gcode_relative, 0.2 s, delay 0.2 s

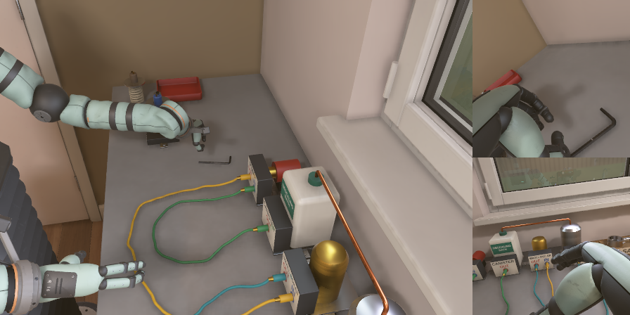R 383 -241 245, 36 70 -62, 89 -45 2, 81, tips 13 -10 103, 18 89 104, 3 90 105. L 591 259 65, 28 0 -96, -27 -96 -8, 8, tips 15 -25 91, 15 -54 92, 5 -36 62. Base. Camera 492 -640 751, 16 76 -63, 98 -20 1

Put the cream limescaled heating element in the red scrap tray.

T2 G91 G1 X0.0 Y0.0 Z0.0 A0.0 B0.0 C0.0 S14.8
T2 M100 (thumb) -0.1 5.4 6.2
T2 M100 (index) -1.0 -8.1 8.1
T2 M100 (middle) 0.0 0.1 7.8
